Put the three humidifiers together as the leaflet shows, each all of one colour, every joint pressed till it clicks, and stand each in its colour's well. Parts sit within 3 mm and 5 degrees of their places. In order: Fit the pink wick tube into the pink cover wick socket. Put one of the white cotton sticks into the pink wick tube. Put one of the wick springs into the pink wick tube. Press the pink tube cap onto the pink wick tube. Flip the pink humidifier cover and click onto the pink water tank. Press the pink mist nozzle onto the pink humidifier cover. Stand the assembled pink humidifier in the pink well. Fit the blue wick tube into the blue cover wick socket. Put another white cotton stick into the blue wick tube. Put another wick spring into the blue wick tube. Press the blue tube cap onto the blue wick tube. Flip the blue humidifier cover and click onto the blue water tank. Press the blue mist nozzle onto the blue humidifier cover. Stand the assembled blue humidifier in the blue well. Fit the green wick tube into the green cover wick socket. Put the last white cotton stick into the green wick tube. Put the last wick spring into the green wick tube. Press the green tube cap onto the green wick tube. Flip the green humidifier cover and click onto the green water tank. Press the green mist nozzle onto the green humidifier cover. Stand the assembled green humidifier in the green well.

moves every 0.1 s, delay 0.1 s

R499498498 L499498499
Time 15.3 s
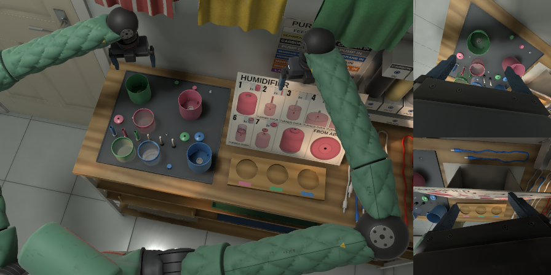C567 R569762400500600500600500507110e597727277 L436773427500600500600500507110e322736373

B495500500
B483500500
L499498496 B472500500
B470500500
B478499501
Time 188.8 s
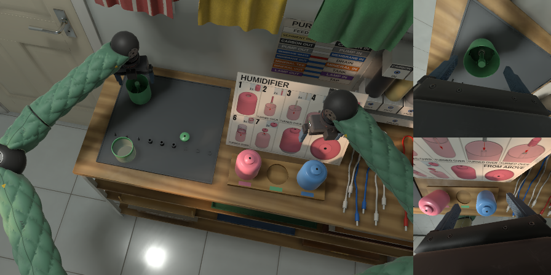C567 R585781364500600500600500507104e656760265 L432803429500600500600500507104e346766337

L499515498
L499508499
L499503499
hold
hold
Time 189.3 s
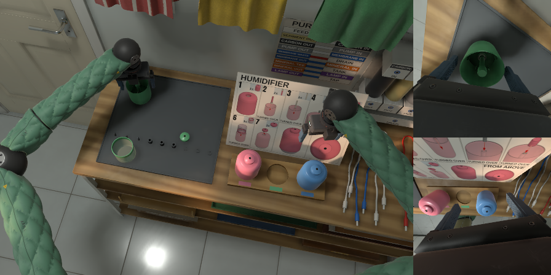C567 R585781364500600500600500507104e656760265 L432812429500600500600500507104e346770337

hold
L500499499500500500460
L500499499500500500460
L499499499500500500460
L499498499500500500490
R493497498500500502500 L499493498501500499490
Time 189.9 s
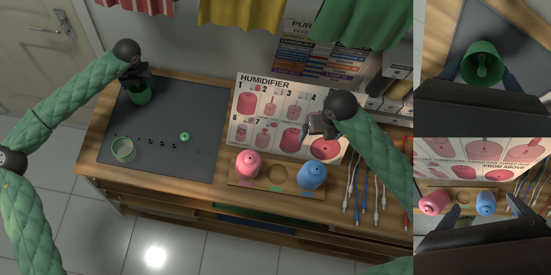C567 R585781364500600500600500507104e656760265 L432812429500600500600500507085e346770337

R482494497500500507500 L500485498501500499490
R470491496499500512500 L501476493501499494500
R461489496499500515500e496493509 L506471483501500488500
R454488496499500517500e495491510 L507471475501500483500
R453487495499500518500e495493510 L509472470501500481500
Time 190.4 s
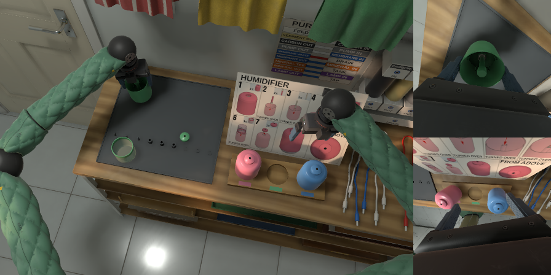C567 R574778363485599499599515507104e655759266 L433804426509600501599491507085e342769335

R453487495498500519500e496496510 L510474468501500480500
R454487496498500520500e496497510 L511474467501500480500
R454486496499500519500e496497510 L510475467501500480500
R454485496499500519500e496497510 L510475467501500480500
R453485495499500519500 L510475466501500480500
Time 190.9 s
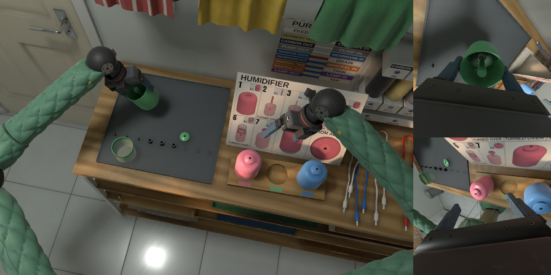C567 R550772361454589497589546506104e654756269 L439791411542591504591458507085e327775326

R453486495499500520500 L510474465501501480500
R453486495499500519500 L510474466501501480500e480521484
R453485496498500519500 L510474466501500479500e481520483
R454484496498500519500 L508475466501500480500
R455485496499501520500e493502515 L508476466501500480500
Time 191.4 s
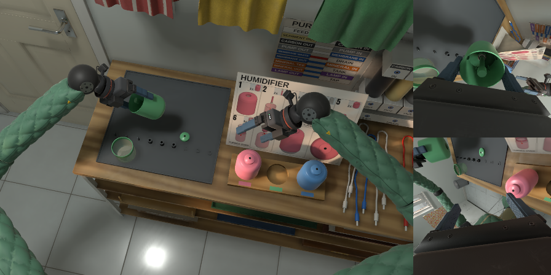C567 R526765359428569495569572505104e652755274 L444778394570571505571430505085e314784316

R455484496499501520500 L509472466502500480500
R456484495499500519500 L508474465502500480500
R455484496499500519500 L508474465501501480500
R455484496499500519500e489503524 L508474465501501480500e490524485
R456485496499500519500e488504526 L507474466501500480500
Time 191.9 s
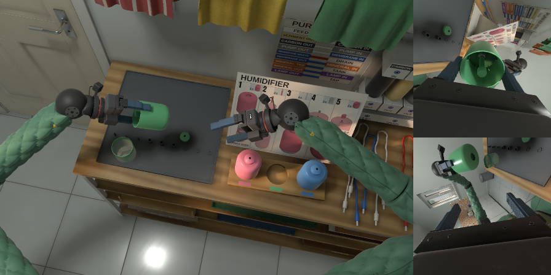C567 R503758358409541494541591503104e649757282 L449766376590543507543410503085e306795306

R455484495499500520500e487508529 L507473465502500480500
R457485495499500519500 L507473467502500480500
R460487496499501518500 L506475469501500481500
R467490497499501515500 L504479473501500484500
R479494498499500510500 L502486482501501490500
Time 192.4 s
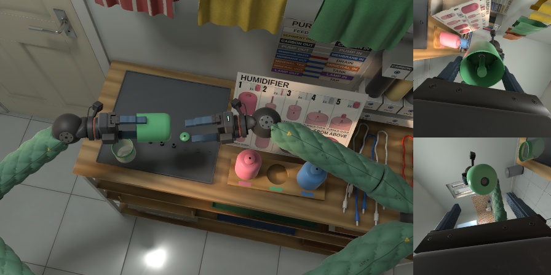C567 R481751356401510493509600501104e643761295 L453753359599510508510400501085e302805300

R489496498 L502491489501501494500
R496497498500500502500
R499497498
hold
hold
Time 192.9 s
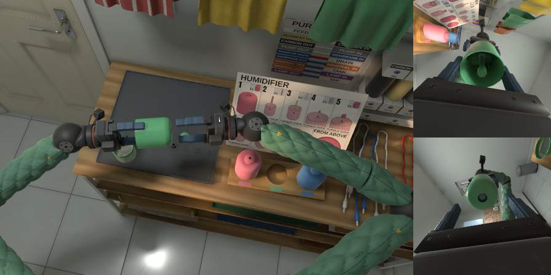C567 R475749356400500493500600500104e640766300 L454749354600500507500400500085e302810299

hold
R489499498e492508514
R477499497e484511525
R463500497e477513535
R459499496e472513538
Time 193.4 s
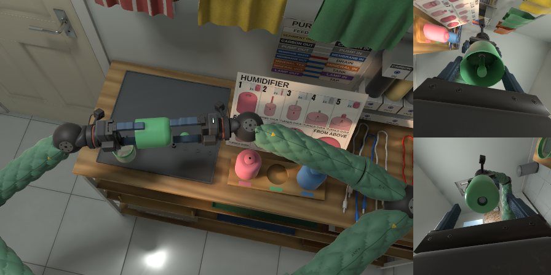C567 R469749355400500493500600500104e638767305 L454749354600500507500400500085e302810299

R466499496e476510531
R478498496e483507521
R491498497
hold
hold
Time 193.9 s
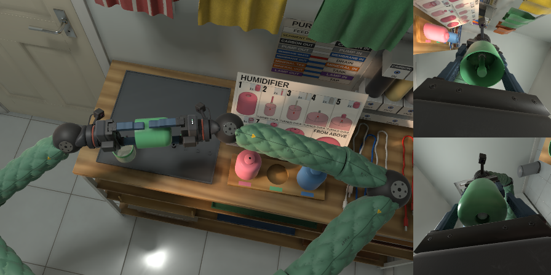C567 R457749355400500493500600500104e629770316 L454749354600500507500400500085e302810299

hold
hold
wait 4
R500499499500500501460
R500499499500500500460
R500499499500500500460
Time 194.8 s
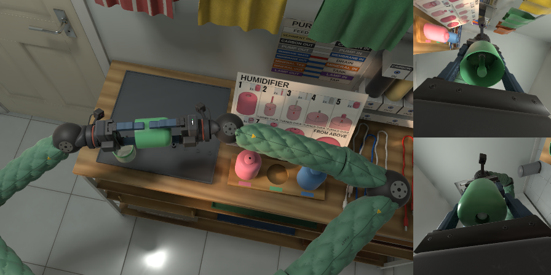C567 R457749355400500493500600500086e629771317 L453749354600500507500400500085e302810299

R500498499500500500490
R500498499500500500490
R500498499501500500490
hold
hold
hold
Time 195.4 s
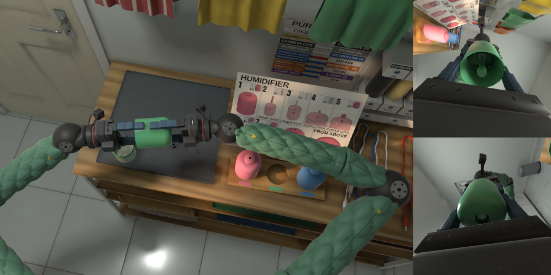C567 R457749355400500493500600500085e629771317 L454749355600500507500400500085e302810299

hold
L500499499500500500519
hold
R500499499500500500500
hold
R503499499500500499500 L497498498
R508499499500500498500 L492498498
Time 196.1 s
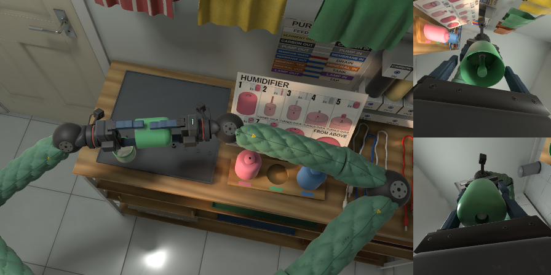C567 R457749355400500493500600500085e629771317 L454749355600500507500400500104e302810299

R506504501500500494500 L484498497500500501500
R499512505501500488500 L476499497500500502500
R490518508502500483500 L469500496500500504500e486499480
R485519509502500481500 L467503496499500508500
R484519508502500480500e475446508 L467504496499500510500
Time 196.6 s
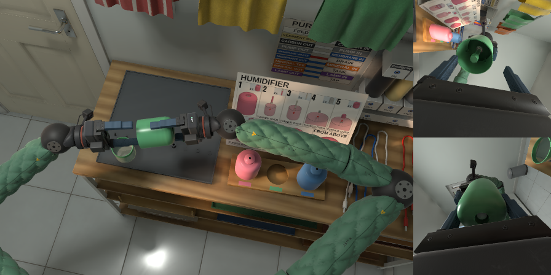C567 R458753357401511493511599501085e628760315 L446749354600502507502400500104e297810292

R485518508502501480500e472446507 L468504496499500511500
R485518507502501480500e468449508 L468505496499500512500
R485518507501500480500e464451509 L467506497499500512500
R485517507501500480500 L467507497499500512500
R485517508502500481500 L468508496500501512500
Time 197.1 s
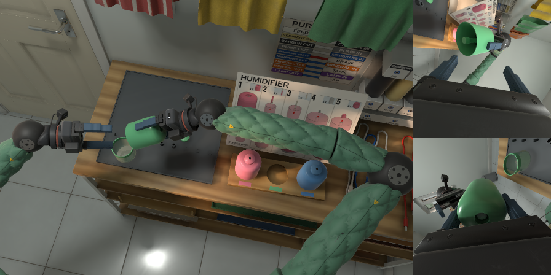C567 R449765362412548494548588503085e614733318 L427753353597522507522403502104e288802280

R485517507502501481500 L469509496500501512500
R486516507502501480500e452459508 L469510497499500512500
R486516507502500480500e448460507 L469511497499500512500
R486515507502500481500e447465507 L469511496499500511500
R487516508502500481500e444469507 L469512497499500511500
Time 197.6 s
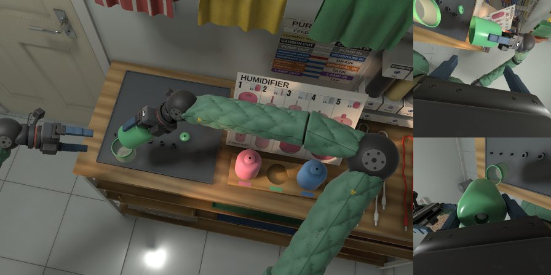C567 R441774366434575495575566505085e592711320 L410759351591542507542409503104e283797270

R488515508502500481500 L470512497499500512500
R488516507502500481500 L470513497499500512500e494492486
R487515506502500481500 L469514497500500512500
R487515506502500481500 L470514496500500512500
R488514507502500481500 L470514496499500512500
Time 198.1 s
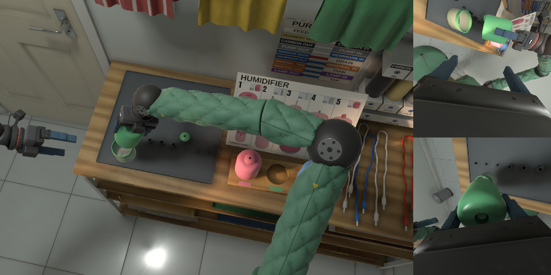C567 R434783371463593498593537507085e565695321 L393766350581559506559419504104e279793261

R489515507502500481500e436489504 L470515497499500512500
R490515506502500481500 L470515497499500512500
R492513504502501485500 L470515496499500512500
R496509502501500490500 L471514497499500512500
R500506501501500495500 L475512497499500510500
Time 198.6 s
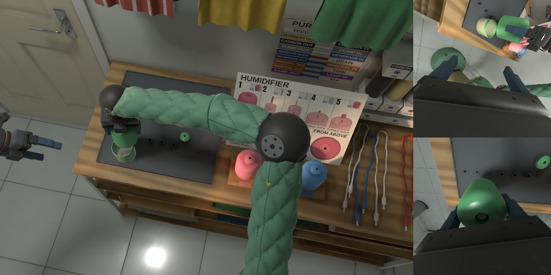C567 R427792374495600500600505507085e537689322 L376775349567574505574433506104e277791254

R502504500 L482508498500500508500
R501502499 L489504498500500505500
R501501499500500500500 L495501498
hold
hold
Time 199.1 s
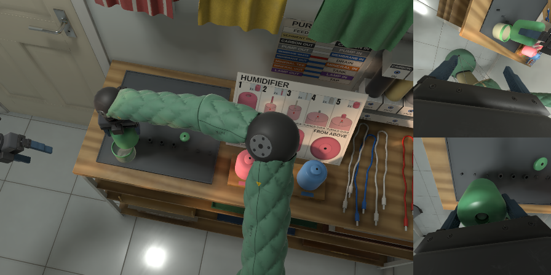C567 R427795375500600501600500507085e533689322 L367779348558582504581442506104e276790250

hold
hold
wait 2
R502498499 L503498500
hold
R502498499
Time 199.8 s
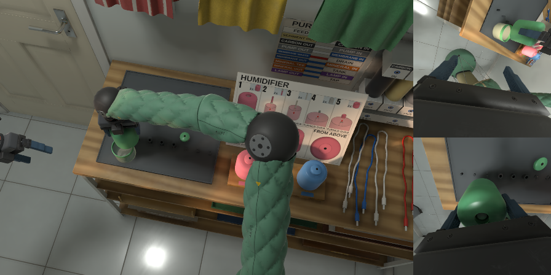C567 R427795375500600501600500507085e533689322 L367779349558582504581442506104e276790251

hold
hold
R494502490
R487507482e481502502
R488511483e479503503
R493512490
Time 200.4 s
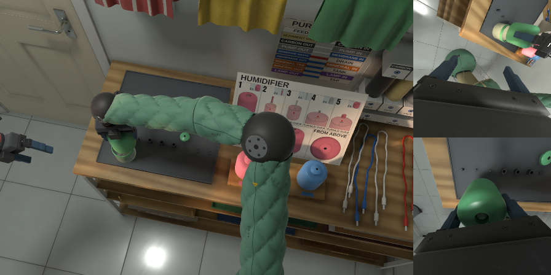C567 R424797370500600501600500507085e530689322 L367779349558582504581442506104e276790251

R499512495
R501510498
R501511499
R501516499
R501521499e487512511
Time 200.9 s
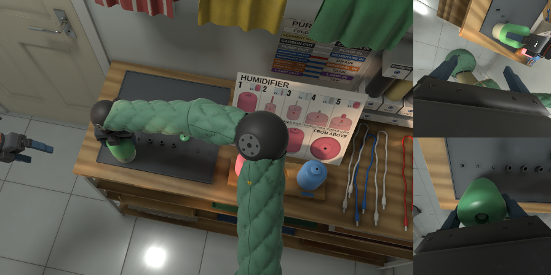C567 R423804369500600501600500507085e527690323 L368779349558582504581442506104e276790251

R501523499
R501520499
R501516499
R501510499
R502507499
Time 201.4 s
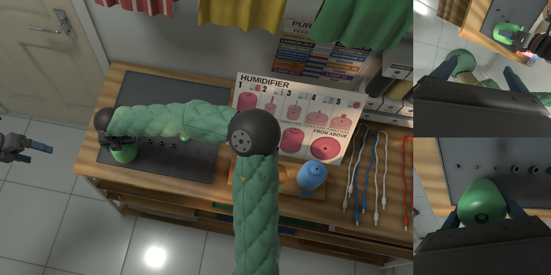C567 R422815369500600501600500507085e524694327 L367779349558582504581442506104e276790251

R502507499
R502508499
R502504499e492506505
R502499499e493504503
R501498499
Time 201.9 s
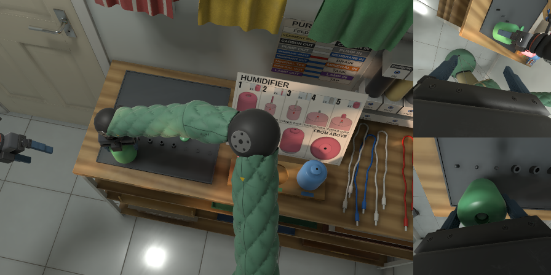C567 R422815369499600501600500507085e524694327 L367779349558582504581442506104e276790251

hold
hold
R502498499
R502498499500500500514
hold
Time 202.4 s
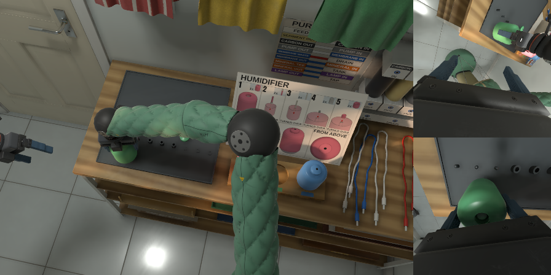C567 R422815369500600501600500507085e524694327 L367779349558582504581442506104e276790251

hold
hold
R501496499
R501484499
R501469499
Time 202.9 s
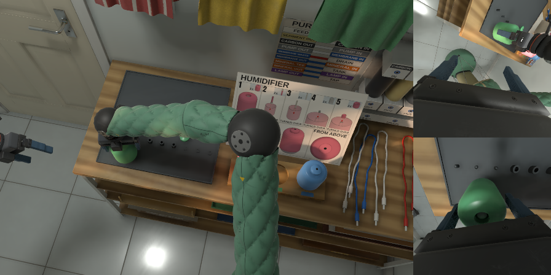C567 R423814369500600501600500507099e524694327 L367779349558582504581442506104e276790251

R504456500e508492492
R510451502e512490490
R527466507e523495495
R544486513e533502501
R555503516
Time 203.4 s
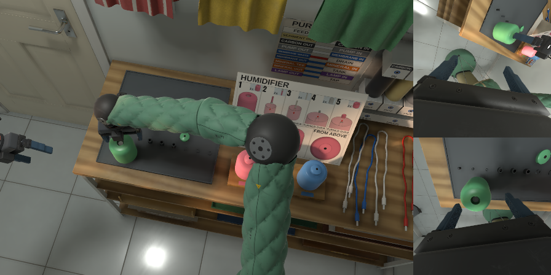C567 R430796371500600501600500507099e533688321 L367779348558582504581442506104e276790251

R555512515e545523515
R552516515e551536523
R552518515e551538521
R552520515e549540519
R549522512e544538515
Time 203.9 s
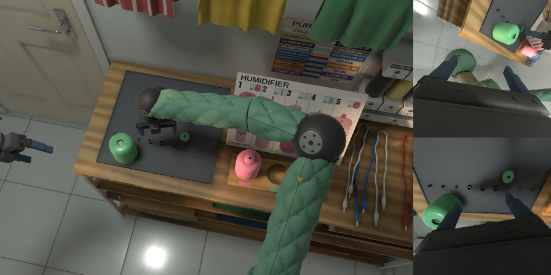C567 R455802379499600501600501507099e561698325 L367779349558582504581442506104e276790251

R547527512499500499500e538537513
R540530511e533540514
R525527507e521535514
R511519503 Le501500504
R502509500
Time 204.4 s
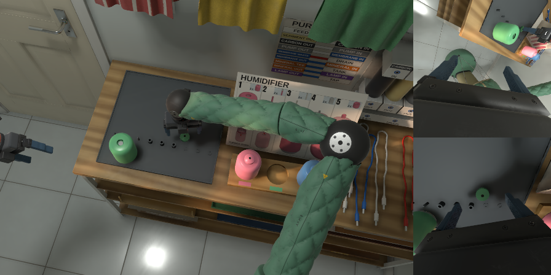C567 R476817385500600500600500507099e581716330 L368779349558582504581442506104e276790250

R501503498
R501500499
hold
hold
hold
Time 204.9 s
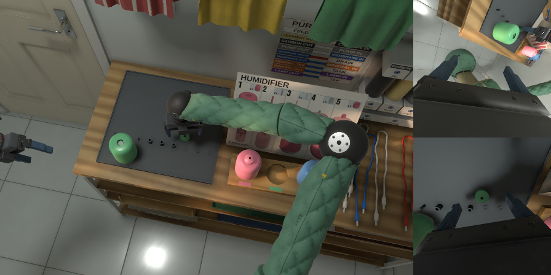C567 R476819385500600500600500507099e581718331 L367779348558582504581442506104e276790250

hold
hold
R501508499500500501460
R501517499500500501460
R502518499500500500460e492509511
R501511499500500500480
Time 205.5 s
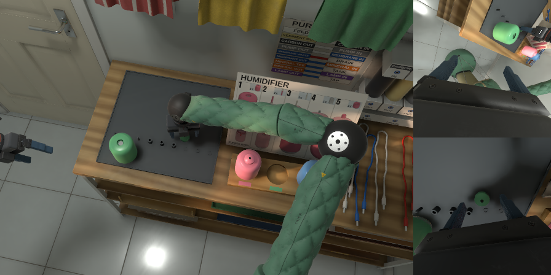C567 R476824385500600500600500507065e582720332 L367779349558582504581442506104e276790250

R500504498
R501502498
hold
hold
R501499499500500500460
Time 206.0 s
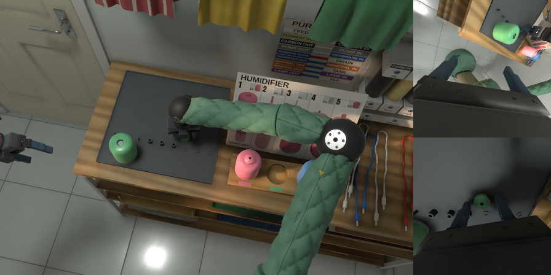C567 R476827385500600500600500507056e581720333 L367779349558582504581442506104e276789250

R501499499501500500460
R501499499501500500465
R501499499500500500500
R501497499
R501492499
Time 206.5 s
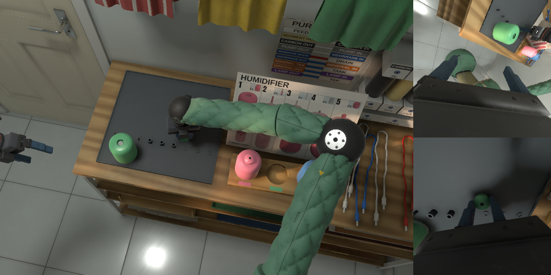C567 R476827385500600500600500507033e581720333 L367779349558582504581442506104e276789250

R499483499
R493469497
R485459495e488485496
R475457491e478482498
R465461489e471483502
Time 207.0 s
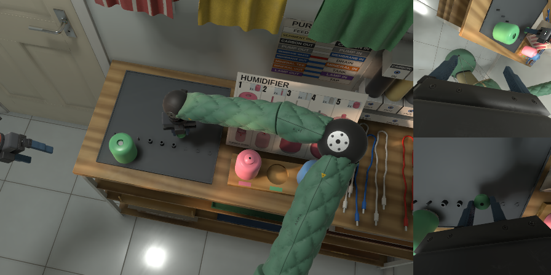C567 R472814384500600500600500507035e580716331 L367779349558582504581442506104e276789250

R459469487e465487506
R456474486e461489508
R454479485e459491508
R452481484e456493509
R451484484e455495509
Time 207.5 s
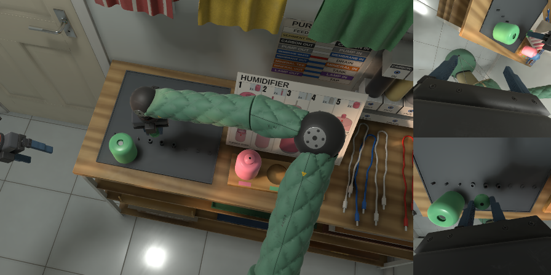C567 R452800378500600500600500507033e564707331 L367779349558582504581442506104e276789250

R450485484e454496508
R451487484e453498507
R457490486e458500506
R472497490
R487503495
